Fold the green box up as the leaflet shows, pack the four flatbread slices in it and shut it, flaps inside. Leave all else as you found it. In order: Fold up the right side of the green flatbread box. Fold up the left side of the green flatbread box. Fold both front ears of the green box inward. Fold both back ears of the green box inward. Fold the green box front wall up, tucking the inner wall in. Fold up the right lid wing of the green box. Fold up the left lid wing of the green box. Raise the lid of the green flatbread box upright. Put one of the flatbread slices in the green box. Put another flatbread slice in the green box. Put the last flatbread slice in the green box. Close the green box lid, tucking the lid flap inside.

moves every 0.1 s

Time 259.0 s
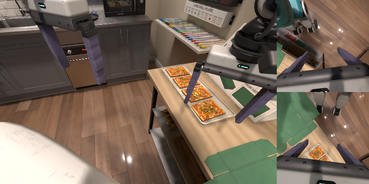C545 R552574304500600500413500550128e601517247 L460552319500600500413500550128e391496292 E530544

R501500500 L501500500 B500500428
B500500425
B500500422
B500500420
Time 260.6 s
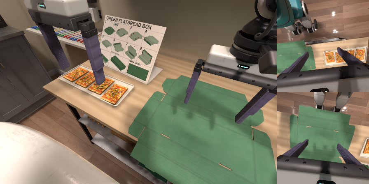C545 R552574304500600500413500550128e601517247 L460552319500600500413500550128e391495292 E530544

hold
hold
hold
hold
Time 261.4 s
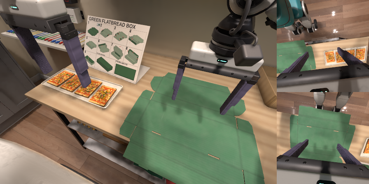C545 R540574311500600500407500537128e596517262 L447552312500600500407500537128e383496275 E521545

E414502
E433502
hold
hold
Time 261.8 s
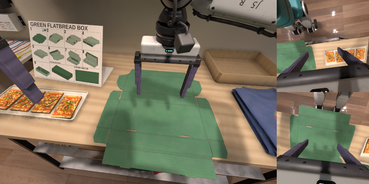C546 R516574319500600500401500511128e584517287 L426552295500600500401500510128e374496242 E506545

hold
hold
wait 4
L499501500500499499500
L499502501500497498500
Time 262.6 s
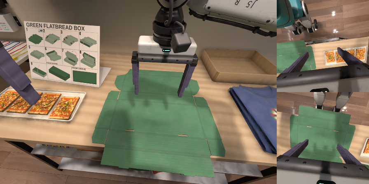C546 R515574319500600500400500510128e583517288 L425552295501600500400501509128e374496241 E505545

L498503502500496496500e496505496
L497503503500494495500
L496505503500492494500e493511493
L496507504500491492500e491514492
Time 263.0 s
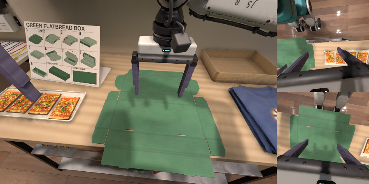C546 R516574319500600500400500510128e583517288 L424554296508600500400508500128e371499239 E505545

L497508505500490490500e490517492
L498510506499489489500e489520493
L500512506498488488500e489524494
L502513508498488486500e489527495
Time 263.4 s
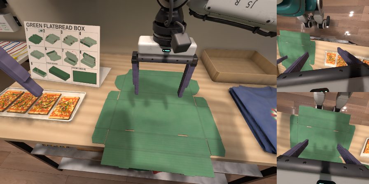C546 R516574319500600500400500510128e583517288 L424558298525597501404524483128e367508236 E505545

L505515509498488485500e490529496
L508516509497488485500e491530498
L512517510495489485500e492532503
L517517512494490484500e494533508
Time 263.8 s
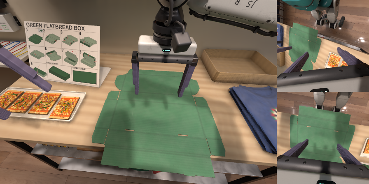C546 R515573319500600500400500510128e583517288 L427565302546589503417544465128e362522236 E505545

L522519512493491484500e496534511
L527518512493492484500e497534514
L532517512492493485500e501535517
L537516511491495486500e503533523
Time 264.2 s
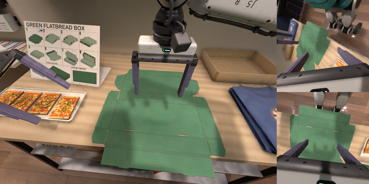C546 R516573319500600500400500510128e583517288 L439573307566575500435557450128e362538242 E505545

L541516509490498487500e506526526
L543515508492501491500e509522530
L541517506495504495500e512520532
L537519505499509501500e516516537
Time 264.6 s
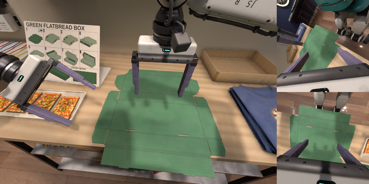C546 R516573319500600500400500510128e583517288 L457580311576565490442559444128e366548255 E505545

L530520505503512506500e518509538
L525520506507514509500e520502538
L521519507508515511500e522496538
L517517507509515514500e524491537
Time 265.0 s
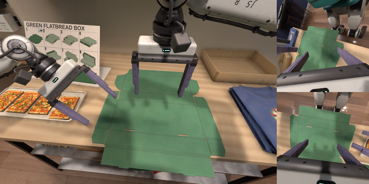C546 R516573319500600500400500510128e583517288 L469588313564574480425554462128e375550272 E505545

L513515509510514515500e524485534
L509513511510514515500e523481530
L505511512510512515500e524480527
L502508514510511515500e521477522
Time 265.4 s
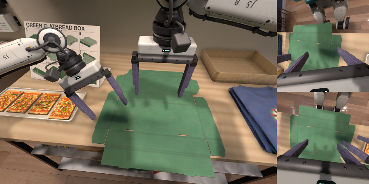C546 R515574319500600500400500510128e583517288 L473595318541589481409539487128e386543286 E505545

L499505515510510515500e521478520
L496502515510508514500e519479515
L495501514509507513500e517480512
L494500514508506512500e516481510
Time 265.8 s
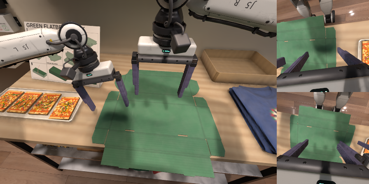C546 R515574319500600500400500510128e583517288 L472596324519598491402519504128e394534293 E505545

L495499513507505510500e513483507
L495497511506503508500e509486504
L495497508504502506500e507490503
L497498505502502504500e505493502
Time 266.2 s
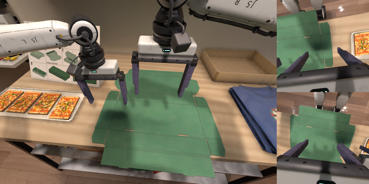C546 R516574319500600500400500510128e583517288 L469595329506600499401506510128e399528295 E505545

L499500502
hold
hold
hold
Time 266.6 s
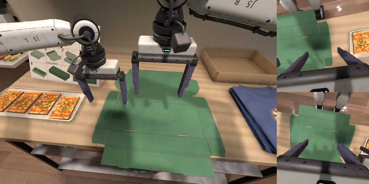C546 R516574319500600500400500510128e583517288 L469595329504600499401504511128e400527295 E505545

R522504500500500500480 L501504500501500500480
R544507500500500501500 L501509500
R557509500 L501514500
R559510499500500501500 L500517500
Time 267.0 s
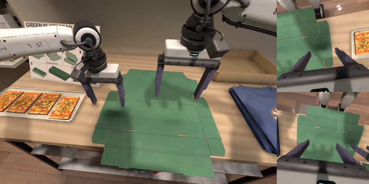C546 R534577319498600500400498509109e597520283 L469599330504600500401504511108e399528296 E505545

R559510499 L499518500
R558511500500501500500 L500517500500499500500
R557516500e534509470 L500515500
R553522500499500501500 L500511500
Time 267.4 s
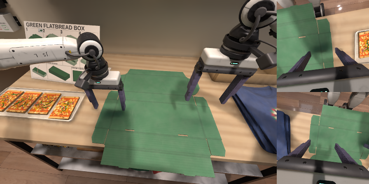C546 R559583319497600501401497510108e614525269 L469606330504600500401504510108e400532296 E505545

R539535500 L500506500
R524549500500501500500
R511552500
R503546499500500500500
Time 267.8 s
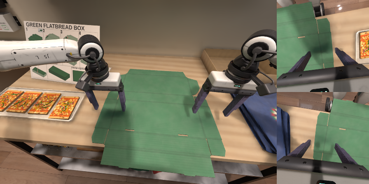C546 R569603319496600500401496511108e621534262 L469607330504600500401504510108e400532296 E505545

R500527500
R500509500
hold
hold
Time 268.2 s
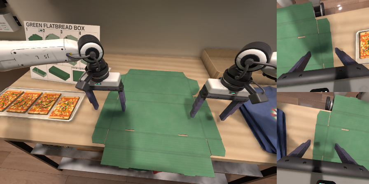C546 R569607318496600500401496510108e621537262 L469607330504600500401504510108e400532296 E505545

R499507500 L499510499500500503500
R497515499501501501500 L499520498501500506500
R497519499 L499523499
R498516500500500500500 L499519500
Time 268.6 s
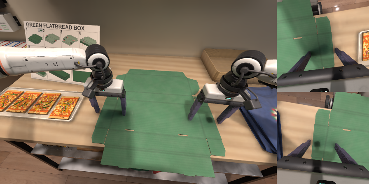C546 R568613318495600501401495511108e621539262 L469614329499600501401499511107e402535298 E505545

R498509500 L498512500
R499505501
hold
hold
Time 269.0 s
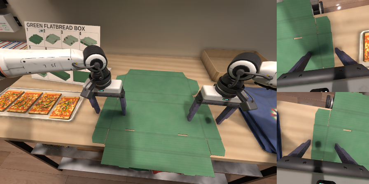C545 R568614319497600501401497511108e621540264 L469614330502600501401502511107e401535297 E505545

R491503502
R485502503
R486500502
R490498502e499495502
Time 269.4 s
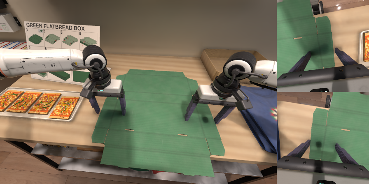C545 R565614319498600500401498511111e619540266 L469614330502600501401502511107e400535297 E505545

R490495501e499495501 L498510500500500504500
R490492501
R490490502
R490489502
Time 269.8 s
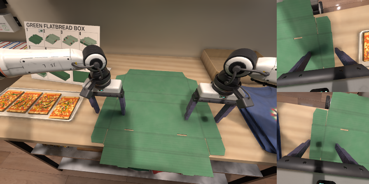C545 R564611319498600500401498511111e619538266 L469614330502600501401502511106e400535297 E505545

R489487502
R488487502
R486486502
R485487502
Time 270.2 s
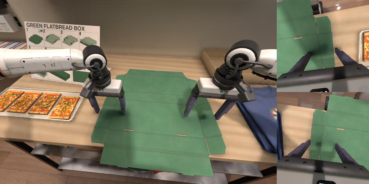C545 R562605319498600500401498511110e618536267 L469614330502600501401501511106e401535297 E505545

R485489502
R484492502
R483496503
R482500503
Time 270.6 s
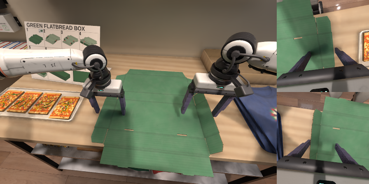C545 R558602320499600500401499511110e616534270 L469614330502600501401501511106e401535297 E505545

R480502503
R478504503500499505500
R476507503500499507500
R476510503501499509500
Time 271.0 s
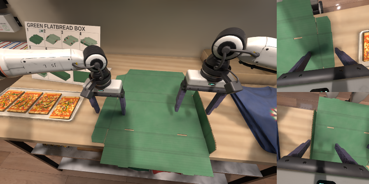C545 R551599321497600501401497512109e612533274 L469614330502600501401502511107e401536298 E505545

R478515503501499511500
R481520503500499512500
R488523502500500510500
R494525502501500508500
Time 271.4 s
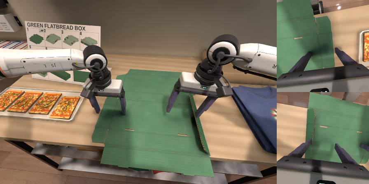C545 R543604321487599501402487512108e611536275 L469614330502600501401502511107e401535297 E505545

R493520502 L500506499499500501500
R492517501 L501503499499500498500
R493517501 L505502499499500498500
L508503498
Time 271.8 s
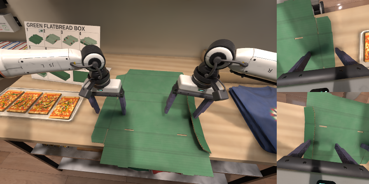C545 R542606322488599502401488512109e611538275 L470614330504600500401504511109e400536297 E505545

R495515501500499506500 L512503498
L513503499
L512500499
L512498499
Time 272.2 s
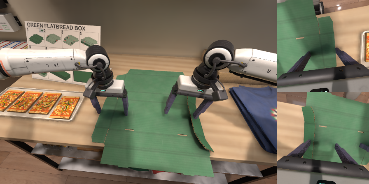C545 R543606322488599502401488512109e611538275 L471614329502600500401502511111e403536298 E505545

L511495499499500497507
L511492499
L512490499
L513489499
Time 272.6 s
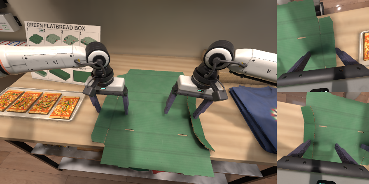C545 R542606322488599502401487512109e611538275 L472611329502600500401502510111e403535298 E505545

L514488499
L515487499
L517487499
L517488499e505493502
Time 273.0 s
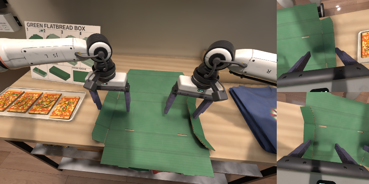C545 R542606322487599502402487512109e611539275 L474605329501600500401501510111e405532299 E505545

L518490499
L517494499
L518498499
L519501499
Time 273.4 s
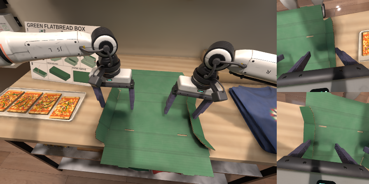C545 R542607322487599502402487512109e611539275 L479602329501600500401501510110e408530301 E505545

L522503498
L523505498
L524508498499501492500
L524511498499501490500
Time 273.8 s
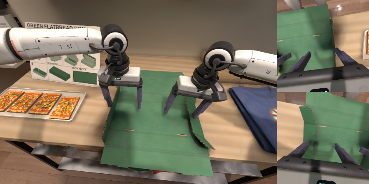C545 R542607322486599502402486512108e611539276 L487600328503600501401503510108e413529303 E505545

L521516499498500489500
L517519499498500489500
L512522500499500491500
L506523500499500493500
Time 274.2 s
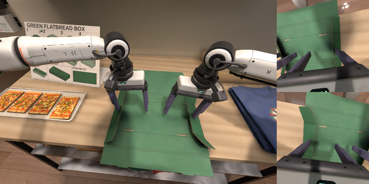C545 R542607322486599502402486511108e611539275 L493604327513599499401513510108e414533303 E505545

R496511501 L506518501499500494500
R497511501 L506519500499501496500
L505520500
hold
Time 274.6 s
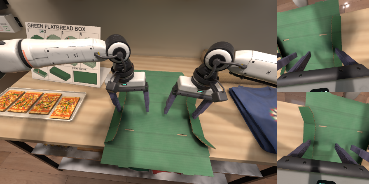C545 R542607322486599503402486511108e611539276 L494605327513599499401513510108e415534304 E505545

hold
hold
hold
hold
